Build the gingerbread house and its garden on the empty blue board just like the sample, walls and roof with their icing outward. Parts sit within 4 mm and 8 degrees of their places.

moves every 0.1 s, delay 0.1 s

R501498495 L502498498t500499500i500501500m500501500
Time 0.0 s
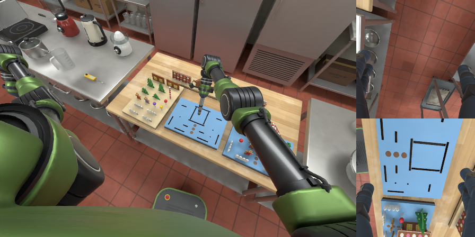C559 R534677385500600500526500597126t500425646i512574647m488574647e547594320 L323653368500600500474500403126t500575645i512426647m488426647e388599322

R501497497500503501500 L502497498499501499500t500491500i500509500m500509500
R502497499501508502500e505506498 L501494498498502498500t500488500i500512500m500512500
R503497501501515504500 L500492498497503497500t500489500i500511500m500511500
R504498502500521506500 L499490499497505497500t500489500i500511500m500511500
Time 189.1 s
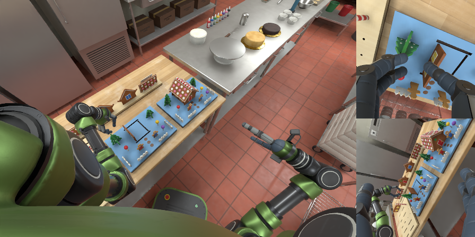C559 R570632316443536574560580507126t500425646i512574647m488574647e547656227 L400690350504600494544504590024t500521646i512480646m488480646e441656271

L425500467500470491500
L425504466501470491500
L426506465501470491500
L428508464501470492500
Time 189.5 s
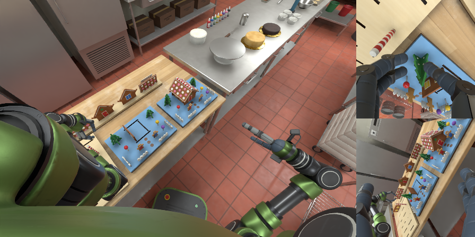C559 R570632316443536574560580507126t500425646i512574647m488574647e547656227 L376690341517599498511501599024t500521646i512480646m488480646e432654274

L428509463501470491500
L428510462500470491500
L428510462500470491500
L431512463500471491500
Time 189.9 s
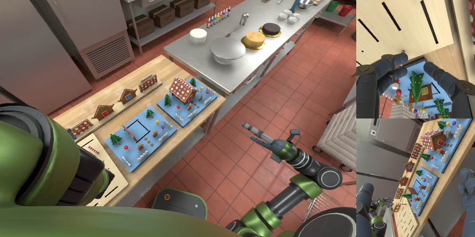C559 R570632316443536574560580507126t500425646i512574647m488574647e548656227 L352693329527596506477500597024t500521646i512480646m488480646e419651274

L435514465500472492500
L445516469500475493500
L456519475500479494500
L471521483500484496500
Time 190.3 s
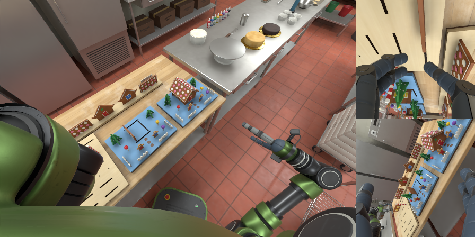C559 R570632316444536574560580507126t500425646i512574647m488574647e548656227 L331697318534593516447505585024t500521646i512480646m488480646e405645273

L485521491500489497500
L495517497
L499510499
hold
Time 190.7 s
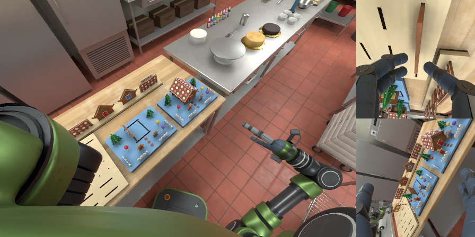C559 R570632316444536574560580507126t500425646i512574647m488574647e548656227 L323704314536591522435507576024t500521646i512480646m488480646e399641272

hold
hold
L502509500
L502519500
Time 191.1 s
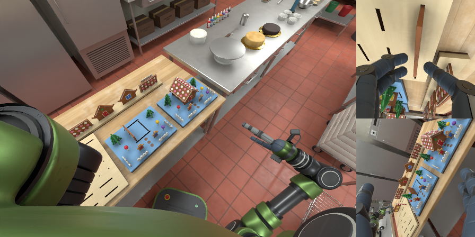C559 R570632316444536574560580506126t500425646i512574647m488574647e548656227 L323705314535591522435507576024t500521646i512480646m488480646e398641272

L501525500
L500523499
L500516499
hold
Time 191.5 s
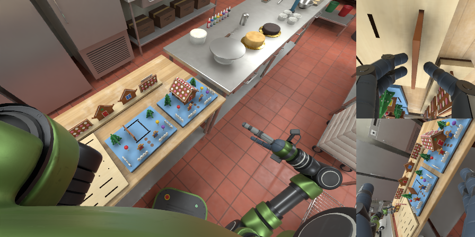C559 R570632316444536574560580506126t500425646i512574647m488574647e548656227 L323713315536591522435508576024t500521646i512480646m488480646e397640272

hold
Lt500496500i500504500m500504500
Lt500495500
Lt500495500i500504500m500504500
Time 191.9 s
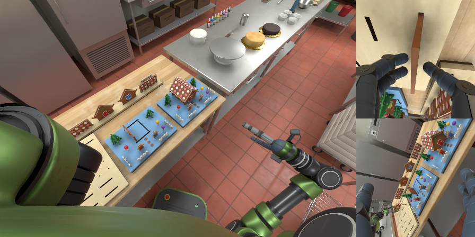C559 R570632316444536574560580507126t500425646i512574647m488574647e548656227 L323715315535591522435507576020t500519646i512482646m488482646e396640272

Lt500495500i500504500m500504500
Lt500495500i500504500m500504500
Lt500495500i500504500m500504500
Lt500495500i500505500m500505500
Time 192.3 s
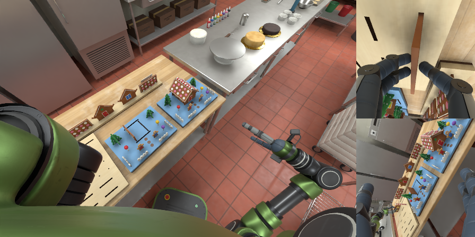C559 R570632316444536574560580506126t500425646i512574647m488574647e548656227 L323715315535591522435507576009t500513646i512486646m488487646e396640272

Lt500495500i500505500m500505500
Lt500499500i500505500m500505500
Lt500496498i500502499m500502499
Lt500490495i500506497m500506497
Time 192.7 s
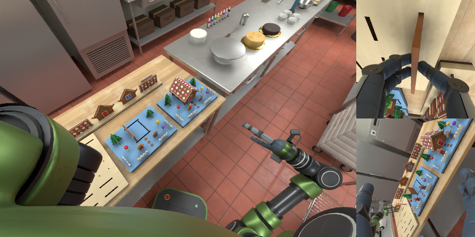C559 R570632316444536574560580507126t500425646i512574647m488574647e548656227 L323714315535591522435507576004t500511646i512490647m488490647e396640272

Lt500484492i500510495m500510495
L501498499t500484492i500511495m500511495
L501493499i500512495m500512495
L501487499
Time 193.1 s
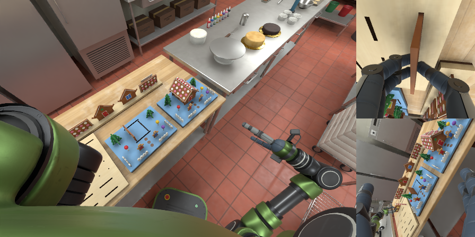C559 R570632316444536574560580506126t500425646i512574647m488574647e548656227 L323714315535591522435507576002t500509645i512490646m488490646e397640272

L501482499
L501480499
L501485499
hold
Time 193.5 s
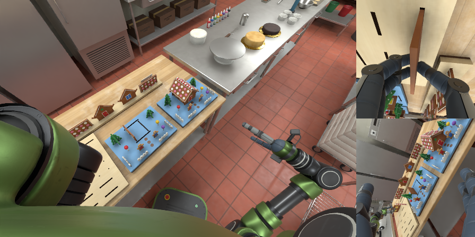C559 R570632316444536574560580506126t500425646i512574647m488574647e548656227 L323709315535591522435507576002t500509645i512490646m488490646e398641272

hold
hold
L504491502500504500500
L508484505500510500500
L514481510500518500500
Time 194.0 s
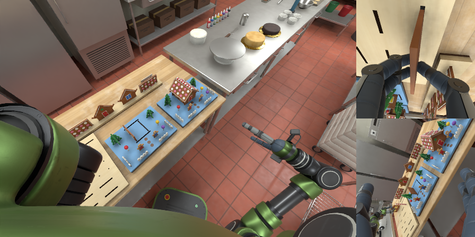C559 R570632316444536574560580506126t500425646i512574647m488574647e548656227 L323708315536591521436507576002t500509645i512490646m488490646e398641272

L519483514500525501500
L525487519500531501500
L529490523500536501500
L532493525499539502500
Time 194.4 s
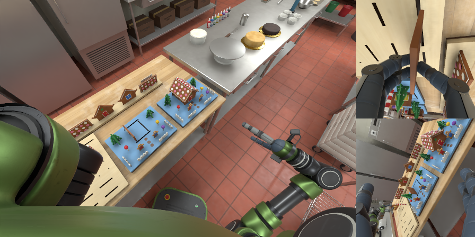C559 R570632316444536574560580507126t500425646i512574647m488574647e548656227 L329702319539591512456507590002t500509645i512490646m488490646e398641275

L534495525499540502500
L535497525499541503500
L536498525499541503500
L536499526499541504500
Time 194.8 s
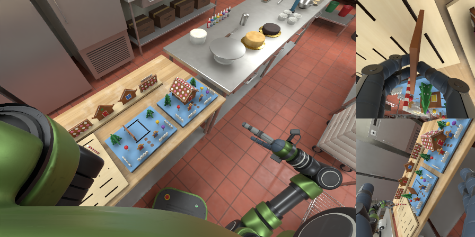C559 R570632316444536574560580506126t500425646i512574647m488574647e548656227 L340701327537592493500508600002t500509645i512490646m488490646e399640281

L537500526499540505500
L537500525498540506500
L537500525498540508500
L536500524499539509500
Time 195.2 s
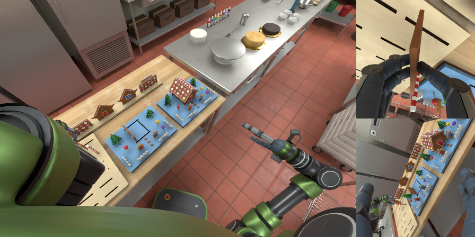C559 R570632316444536574560580506126t500425646i512574647m488574647e548656227 L351701335524594476544511589002t500509645i512490646m488490646e404640288

L536500523499538510500
L535500522499537512500
L535500521500537513500
L534501520500536514500
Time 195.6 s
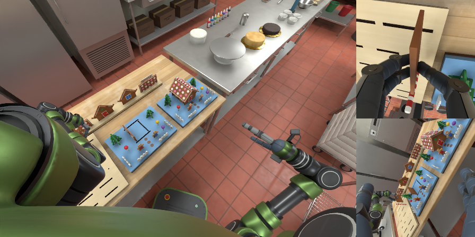C559 R570632316444536574560580506126t500425646i512574647m488574647e548656227 L362702343501595469576520561002t500509645i512490646m488490646e413644292

L534501518501536514500
L533501517501535514500
L532501516501535514500
L530501515500536514500
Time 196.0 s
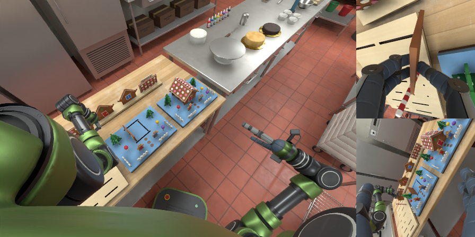C559 R570632316444536574560580506126t500425646i512574647m488574647e547656227 L372702350473593475591533526002t500509645i512490646m488490646e425648291

L528501512500534512500t500486494
L520500508500525508500
hold
L504499501
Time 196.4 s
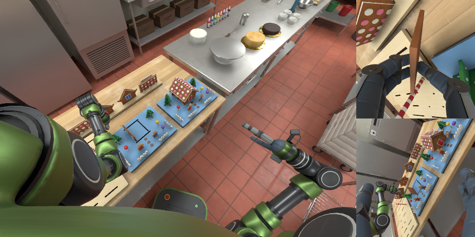C559 R570632316444536574560580506126t500425646i512574647m488574647e547656227 L380703355454588489589546492002t500509645i512490646m488490646e433652287

hold
hold
L509500503499512503500
L517500507498524507500
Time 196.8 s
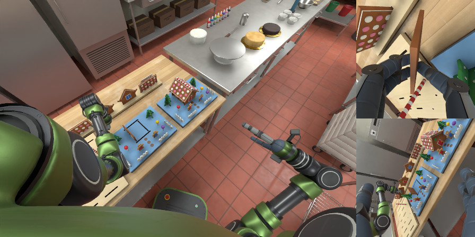C559 R570632316444536574560580506126t500425646i512574647m488574647e547656227 L381703355452587492588547488002t500509645i512490646m488490646e434652287

L525500510497534509500
L527499510496537509500
L528498510495539509500
L528497510494539508500
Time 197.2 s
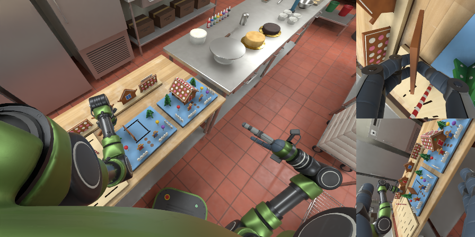C559 R570632316444536574560580506126t500425646i512574647m488574647e547656227 L387703359445583506575553460002t500509645i512490646m488490646e439653283

L528496510493539508500
L528495510492539507500
L529494510491539507500
L530494509490538507500i500512494m500513494
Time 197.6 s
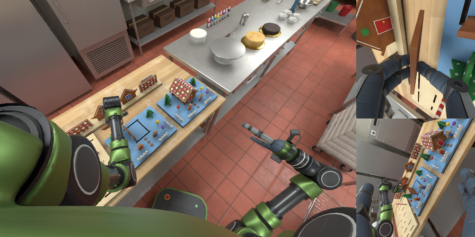C559 R570632316444536574560580506126t500425646i512574647m488574647e547656227 L397702363444579525545554429002t500509645i512490646m488490646e443655279

L531493509490537507500
L532494508489536506500
L533495508488535506500
L536496507487535505500
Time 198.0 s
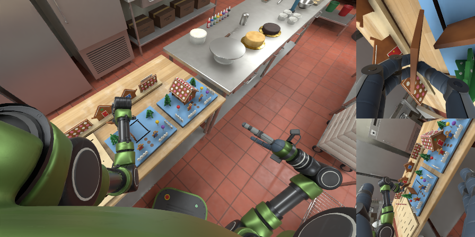C559 R570632316444536574560580506126t500425646i512574647m488574647e547656227 L407700367452579539506547412001t500509645i512490646m488490646e446655276

L539498507486536505500
L543501507484536505500
L545504507483535505500
L546507507483534504500
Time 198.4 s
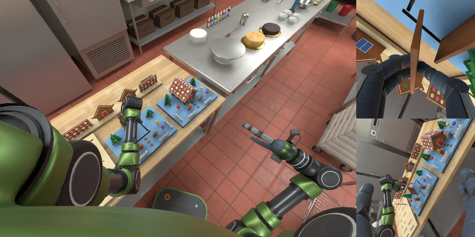C559 R570632316444536574560580506126t500425646i512574647m488574647e547656227 L420700370464583543467532411001t500509645i512490646m488490646e448655275

L543510506485530503500
L537514505487526503500
L527517502490518502500
L517518501494512501500
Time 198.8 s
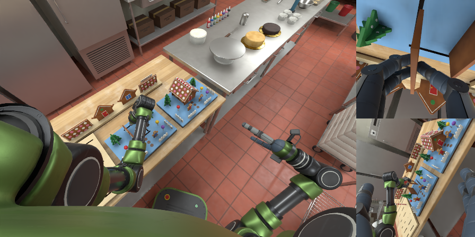C559 R570632316444536574560580506126t500425646i512574647m488574647e547656227 L434703372475589538436514425001t500509645i512490646m488490646e450655278

L509513500
hold
hold
hold
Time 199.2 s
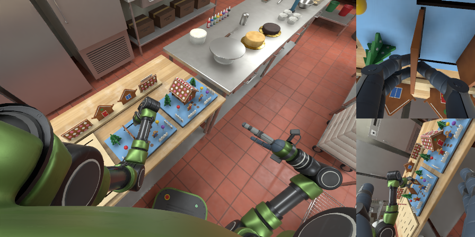C559 R570632316444536574560580506126t500425646i512574647m488574647e547656227 L439708372478591536428510431001t500509645i512490646m488490646e451655279

hold
L499501499500500501500
L499501499499499502500
L500502499
L500502499
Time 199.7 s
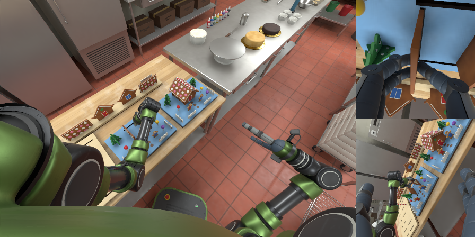C559 R570632316444536574560580506126t500425646i512574647m488574647e547656227 L439709372477591535428509431001t500509645i512490646m488490646e451655279

L500503498
L500503498
L500503498
L500504499
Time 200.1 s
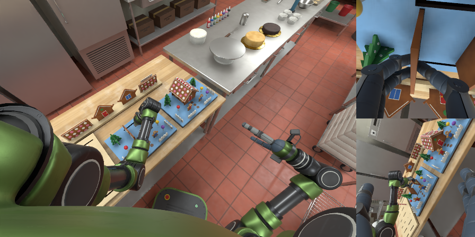C559 R570632316444536574560580506126t500425646i512574647m488574647e547656227 L439710372476591535429508430001t500509645i512490646m488490646e451655280

hold
hold
hold
hold
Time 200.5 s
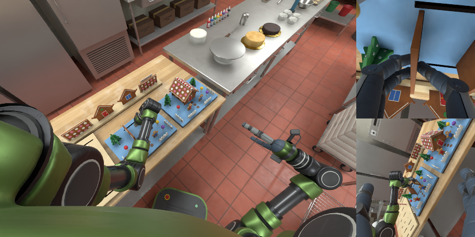C559 R570632316444536574560580506126t500425646i512574647m488574647e547656227 L439711372476591535429508430001t500509645i512490646m488490646e451655280

L499504499
L499508499
L500508499
Lt500490496i500509497m500510496
L500501499t500497499i500503499m500503499
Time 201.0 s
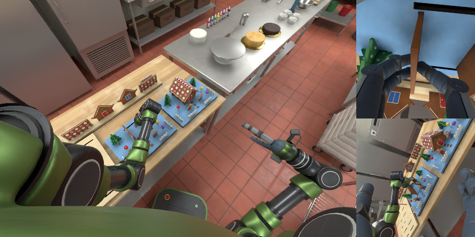C559 R570632316444536574560580506126t500425646i512574647m488574647e547656227 L438713372476591535429508430001t500509645i512490646m488490646e451655280

Lt500501500i500499500m500499500
Lt500502500i500498500m500498500
Lt500503500i500497500m500497500
hold
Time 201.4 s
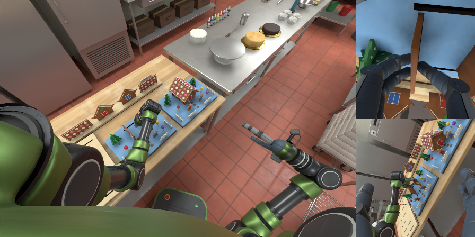C559 R570632316444536574560580507126t500425646i512574647m488574647e547656227 L439713372476591535429508430005t500511646i512488646m488488647e451655280

hold
Lt500502500
Lt500502500
hold
Lt500501500
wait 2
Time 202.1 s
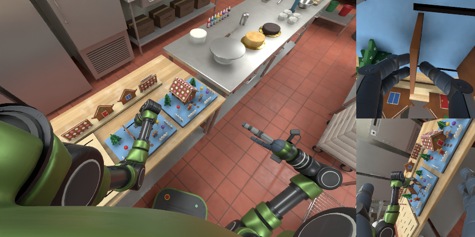C559 R570632316444536574560580506126t500425646i512574647m488574647e547656227 L439713372476591535429508430011t500515646i512486646m488486647e451655280

Lt500506500i500494500m500494500
hold
Lt500505500
hold
hold
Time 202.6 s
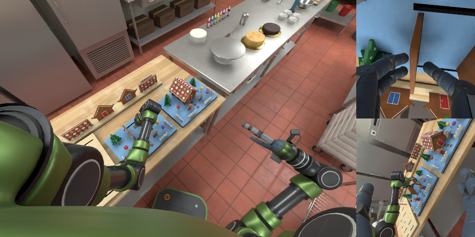C559 R570632316444536574560580506126t500425646i512574647m488574647e547656227 L439713372476591535429508430023t500521646i512481646m488481647e451655280

hold
L500493499
L500482499
L496471502499503500500
L488464505498508500500
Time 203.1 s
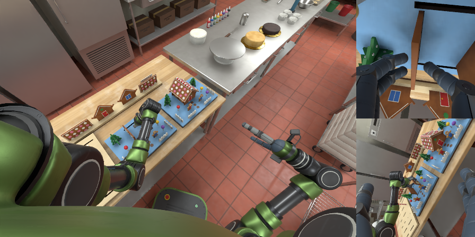C559 R570632316444536574560580506126t500425646i512574647m488574647e547656227 L439710372476591535428508431023t500521646i512480646m488480647e451655280

L476463510496516499500
L463466514493524499500
L452471517491531500500
L444475519489536501500
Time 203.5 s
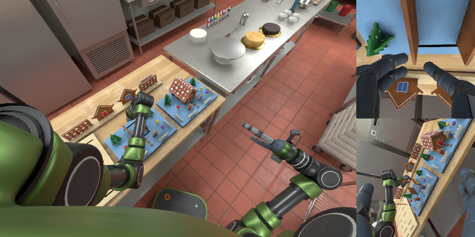C559 R570632316443536574560580507126t500425646i512574647m488574647e547656227 L431699376484593534416505445023t500521646i512480646m488480647e449655281

L439479519489539501500
L437481518488540501500
L436483518488540502500
L436485518488540502500
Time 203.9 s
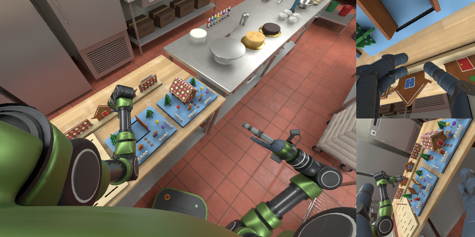C559 R570632316443536574560580507126t500425646i512574647m488574647e547656227 L412692382497597525401501486023t500521646i512480646m488480647e445653286

L436486518489540502500
L436487518489540501500
L438489517489539501500
L441491516490538501500
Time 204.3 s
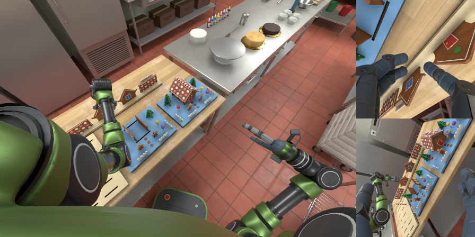C559 R570632316444536574560580507126t500425646i512574647m488574647e547656227 L391688389505599511405502531023t500521646i512480646m488480647e436649296

L448496514491534501500
L457501511492529501500
L468507507494522501500
L480513504496515501500
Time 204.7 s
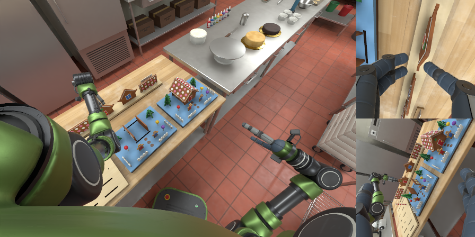C559 R570632316444536574560580506126t500425646i512574647m488574647e548656227 L375688393507600497423507563023t500521646i512480646m488480647e425642306

L489513501498509501500
L496509499
L499503499
hold
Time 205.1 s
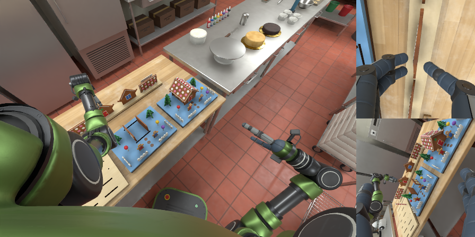C559 R570632316444536574560580506126t500425646i512574647m488574647e547656227 L370692394506600494430508571023t500521646i512480646m488480647e422639309

hold
hold
L501508499
L501518499
L502527498
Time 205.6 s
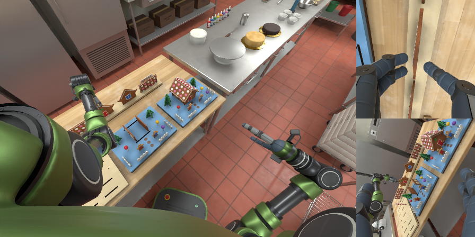C559 R570632316444536574560580506126t500425646i512574647m488574647e547656227 L370693394505600494430508571023t500521646i512480646m488480647e422639309

L502531498
L502529499
L501525499
L501515499501500500500
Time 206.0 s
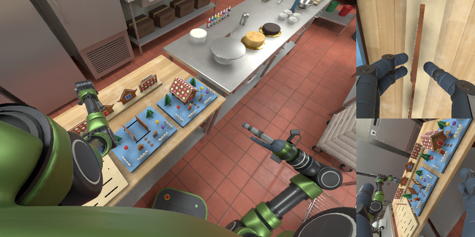C559 R570632316444536574560580506126t500425646i512574647m488574647e547656227 L371703394506600494430508571023t500521646i512480646m488480647e422639309

hold
hold
Lt500495500i500504500m500504500
Li500505500m500505500
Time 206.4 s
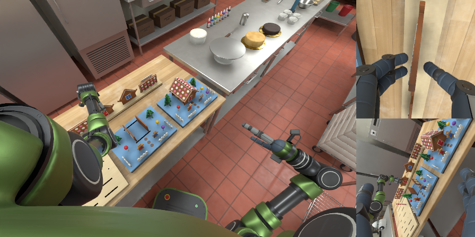C559 R570632316444536574560580506126t500425646i512574647m488574647e547656227 L371706394506600495430508571023t500521646i512480646m488480647e422639309

Lt500495500m500505500
Lt500495500i500505500m500505500
Lt500495500i500505500m500505500
Lt500495500i500505500m500505500
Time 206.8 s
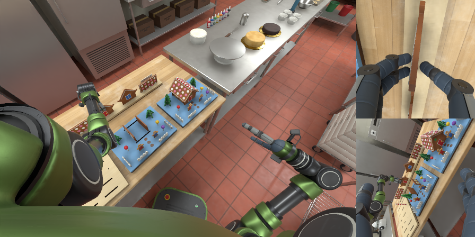C559 R570632316444536574560580506126t500425646i512574647m488574647e547656227 L371706394506600495430508571011t500514646i512486647m488486647e422639309

Lt500494500i500505500m500505500
Lt500494500i500505500m500506500
Lt500497499i500502499m500503499
Lt500492495i500507496m500507496
Lt500486492i500511495m500511494
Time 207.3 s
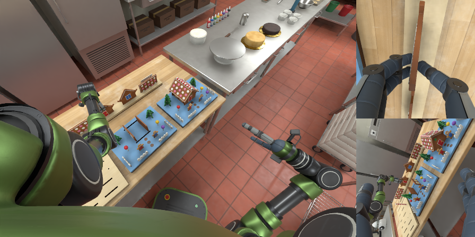C559 R570632316444536574560580506126t500425646i512574647m488574647e547656227 L371706394506600495430508571004t500510647i512490647m488490648e422639309

Lt500484492i500512495m500513494
hold
L501493499
L501487499
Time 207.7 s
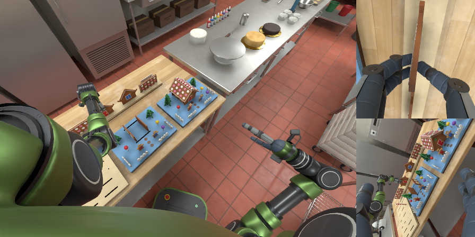C559 R570632316444536574560580506126t500425646i512574647m488574647e547656227 L371706394506600495430508571001t500509645i512491646m488491646e422639309

L501482499
L500480498
L500484498
hold
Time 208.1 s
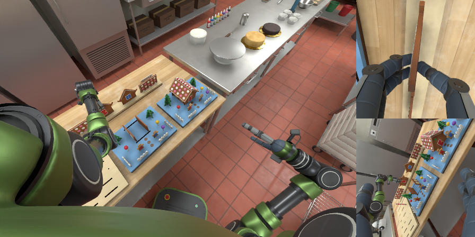C559 R570632316444536574560580506126t500425646i512574647m488574647e547656227 L371701394505600495430508571001t500509645i512491646m488491646e422639309

L501496499
hold
hold
hold
L505489496
